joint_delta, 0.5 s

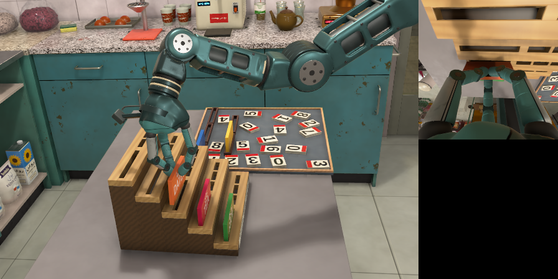R joints -29 52 60 30 -83 144, 559 345 165, -9 4 -99, -32 -95 -1, 6, tips 0 -9 150, 8 4 150, -14 8 153. Torso joints 733. Base. Camera 179 1066 644, 34 -82 -46, -93 -35 -6

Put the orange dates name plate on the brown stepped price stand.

R504489500507509493494t500506497i492495495m515491492 B500500500
